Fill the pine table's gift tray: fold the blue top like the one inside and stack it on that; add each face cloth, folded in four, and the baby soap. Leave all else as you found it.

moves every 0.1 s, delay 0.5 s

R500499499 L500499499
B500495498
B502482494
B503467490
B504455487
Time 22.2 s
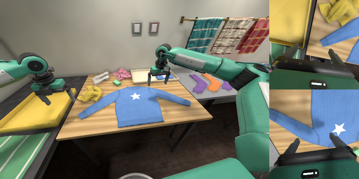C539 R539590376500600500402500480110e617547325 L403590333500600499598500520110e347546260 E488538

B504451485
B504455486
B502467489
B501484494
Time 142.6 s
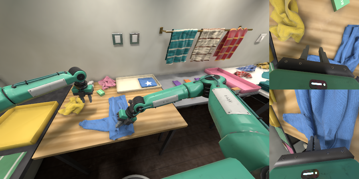C539 R472634323438577483574564520003e596566337 L417617358494600498599507515036e363558286 E488538

L503505473500502498500
L503504478500502498500
L502503484500502498500
L501501492
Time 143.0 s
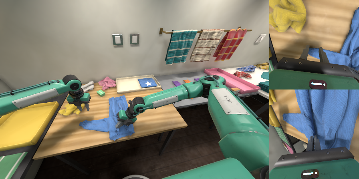C539 R472636323438577483574564520003e596566337 L417622344496600499599505512036e356561277 E488538

hold
L501499499
hold
R500499499 L500500499
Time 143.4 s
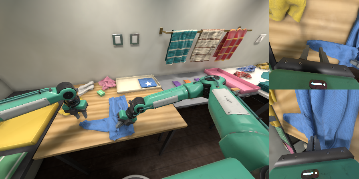C539 R472636323438576483574564520003e596567337 L418624332499600500600501509036e351563269 E488538

L500505500
L500511500e500502501
L500517499501500500500e501505501
L500521499e501509501
L500520499e502510502
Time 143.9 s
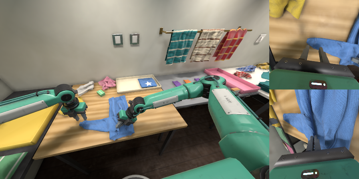C539 R472636323438576483574564520003e596567337 L418625330500600500600500508036e350563267 E488538

L500518500e502507503
L500514500
L501511499
L501507499
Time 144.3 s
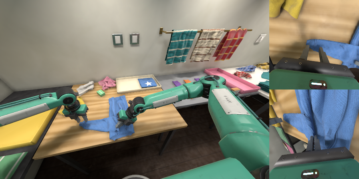C539 R472636323438576483574564520003e596567337 L418631330500600500600500508036e350565267 E488538

L500505499
hold
L500503499500500500493
L502503499
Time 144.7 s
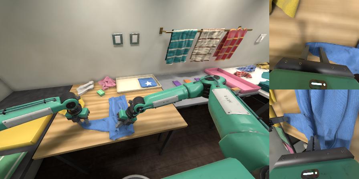C539 R472635323438576483574564520003e596566337 L417638330500600500600500508036e350567267 E488538

L503503499499500499490
L504503499
L505503499500500499494
L505503499
